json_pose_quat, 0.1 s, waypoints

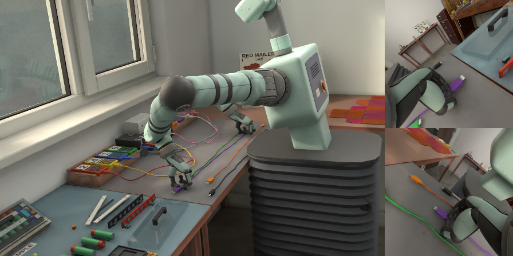R 285 -153 -6, 0 -18 -98, -100 7 -1, 0, tips 15 32 87, 16 47 87, 6 36 60. L 322 396 -5, 3 17 -98, 100 -6 2, 0, tips 16 -33 88, 16 -46 89, 6 -36 58. Base. Camera -262 1440 573, 43 -85 -30, -90 -42 -8
{"right": {"position": [0.285, -0.153, -0.006], "rotation": [0.059, 0.681, -0.727, 0.065], "gripper": 0.000, "thumb": [0.015, 0.032, 0.087], "index": [0.016, 0.047, 0.087], "middle": [0.006, 0.036, 0.060]}, "left": {"position": [0.322, 0.396, -0.005], "rotation": [0.054, -0.725, -0.683, -0.070], "gripper": 0.000, "thumb": [0.016, -0.033, 0.088], "index": [0.016, -0.046, 0.089], "middle": [0.006, -0.036, 0.058]}, "base": [0.000, 0.000, 0.000]}

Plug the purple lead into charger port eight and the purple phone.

{"right": {"position": [0.284, -0.153, -0.006], "rotation": [0.058, 0.686, -0.722, 0.066], "thumb": [0.018, 0.052, 0.075], "index": [0.020, 0.030, 0.077], "middle": [0.006, 0.036, 0.058]}, "left": {"position": [0.322, 0.395, -0.006], "rotation": [0.057, -0.729, -0.679, -0.067], "thumb": [0.017, -0.048, 0.079], "index": [0.019, -0.031, 0.080], "middle": [0.006, -0.036, 0.054]}}
